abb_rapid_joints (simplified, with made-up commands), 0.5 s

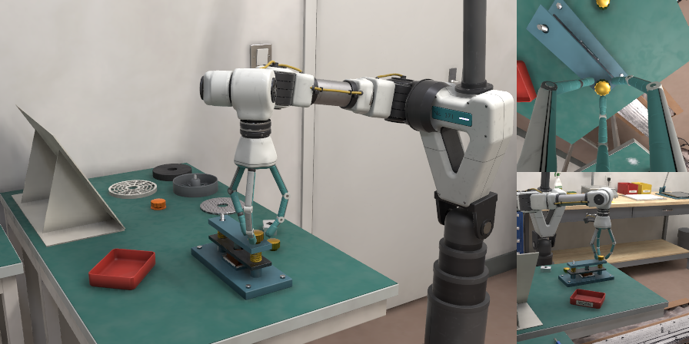R joints 107 15 -89 57 -84 98 121, 671 -5 111, 0 0 -100, -21 98 0, 40, tips 0 -26 200, 23 13 199, -23 13 200. Torso joints 255. Camera 1344 970 607, -55 -78 -30, -82 57 -1
MoveAbsJ [107.2,14.5,-88.8,57.1,-84.2,98.2,120.8], v10, fine, tool0;
g_MoveTo 40.0;
Set_thumb [0.0,-26.2,199.7];
Set_index [22.8,13.0,199.1];
Set_middle [-23.3,13.3,199.9];
Set_torso [255.0];

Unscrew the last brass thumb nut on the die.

MoveAbsJ [107.0,14.6,-88.8,57.1,-84.3,98.0,120.8], v10, fine, tool0;
g_MoveTo 39.9;
Set_thumb [0.0,-26.2,199.8];
Set_index [22.4,13.1,199.0];
Set_middle [-23.2,13.2,199.9];
